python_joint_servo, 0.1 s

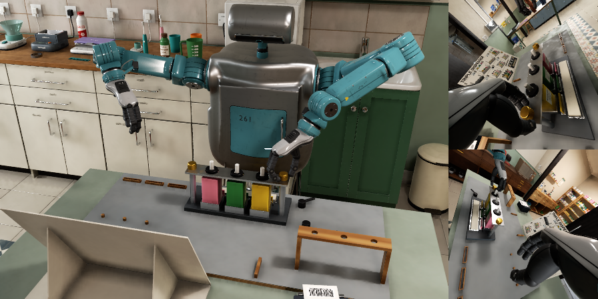R joints 145 77 -113 108 115 -71 -13, 463 -328 253, -1 1 -100, 72 70 0, 32, tips 15 23 124, 24 70 125, 6 70 125. L joints 149 40 -140 116 116 -28 2, 485 136 163, 0 1 -100, -60 80 1, 31, tips 15 -24 124, 24 -70 125, 6 -70 125. Torso joints 244. Base. Camera 1622 247 834, -86 -21 -46, -24 97 0
right.servo_j([2.530, 1.340, -1.964, 1.885, 1.999, -1.236, -0.222])
right.gripper.move(0.032)
right.move_thumb(0.015, 0.023, 0.124)
right.move_index(0.024, 0.070, 0.125)
right.move_middle(0.006, 0.070, 0.125)
left.servo_j([2.592, 0.698, -2.435, 2.033, 2.024, -0.487, 0.036])
left.gripper.move(0.031)
left.move_thumb(0.015, -0.024, 0.124)
left.move_index(0.024, -0.070, 0.125)
left.move_middle(0.006, -0.070, 0.125)
torso.move(0.244)
base.move(0.000, 0.000, 0.000)

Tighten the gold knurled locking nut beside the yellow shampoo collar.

right.servo_j([2.531, 1.338, -1.963, 1.885, 1.999, -1.238, -0.219])
left.servo_j([2.717, 0.577, -2.572, 2.109, 1.778, -0.382, 0.546])
torso.move(0.243)
